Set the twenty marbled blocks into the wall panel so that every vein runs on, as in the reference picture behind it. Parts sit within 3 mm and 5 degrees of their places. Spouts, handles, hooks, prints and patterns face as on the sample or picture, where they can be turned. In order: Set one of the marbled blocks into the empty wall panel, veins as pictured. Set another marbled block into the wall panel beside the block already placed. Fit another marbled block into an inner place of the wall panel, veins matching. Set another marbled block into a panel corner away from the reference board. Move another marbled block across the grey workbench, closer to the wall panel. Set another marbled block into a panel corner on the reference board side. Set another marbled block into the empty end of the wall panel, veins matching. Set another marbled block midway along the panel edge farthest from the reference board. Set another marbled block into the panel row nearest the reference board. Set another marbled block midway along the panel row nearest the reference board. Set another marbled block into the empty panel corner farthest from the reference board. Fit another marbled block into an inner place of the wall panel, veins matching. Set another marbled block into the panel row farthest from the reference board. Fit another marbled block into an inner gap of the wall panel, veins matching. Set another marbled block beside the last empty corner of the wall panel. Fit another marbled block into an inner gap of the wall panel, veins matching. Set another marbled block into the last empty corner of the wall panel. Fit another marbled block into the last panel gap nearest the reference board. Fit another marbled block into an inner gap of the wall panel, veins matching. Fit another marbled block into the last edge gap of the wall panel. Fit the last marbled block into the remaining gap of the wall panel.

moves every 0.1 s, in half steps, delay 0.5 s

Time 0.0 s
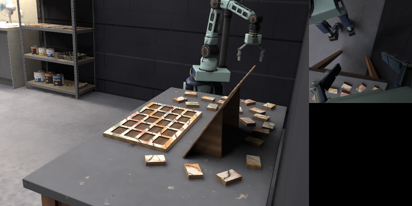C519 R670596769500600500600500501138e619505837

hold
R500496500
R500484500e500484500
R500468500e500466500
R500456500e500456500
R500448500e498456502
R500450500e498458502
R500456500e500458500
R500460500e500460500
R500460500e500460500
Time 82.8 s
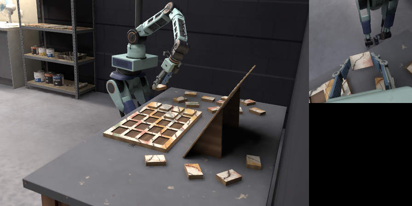C519 R513622691462587532564500577073e528519744

B491476500
B491478500
B492481500
B494484500
B495487500
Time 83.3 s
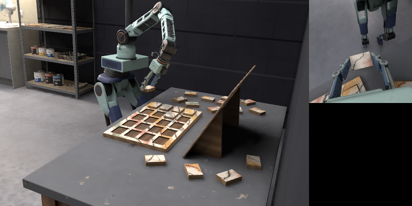C519 R496622681462587532564500577073e512519735

B496490500
B497493500
B498496500
B501498501
B505496503
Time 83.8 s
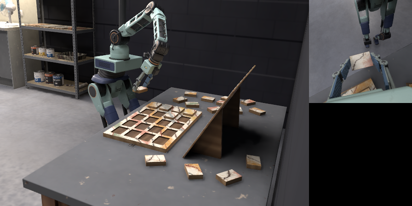C519 R486622676462587532564500577073e501519729

B512491506
B520486510
B527481514
B533476517
B538472519
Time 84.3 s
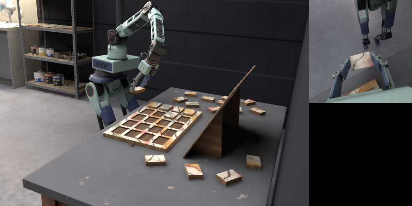C519 R483622674462587532564500577073e498519727

B542470522
B546468524
B548466525
B550464526
B550464526
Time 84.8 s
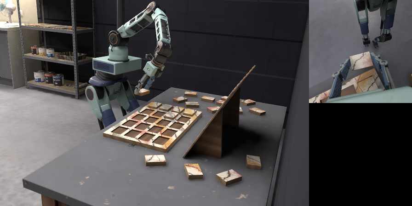C519 R491622662460587530561500580073e504519716

B549466525
B548467524
B545469523
B541471521
B536474519
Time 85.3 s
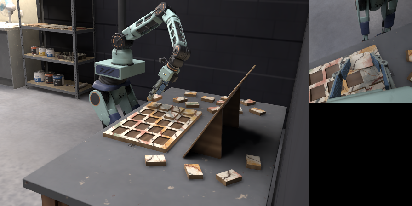C519 R510622638458587527553500585073e518519693

B530478516
B523483512
B516488508
B509494505
hold
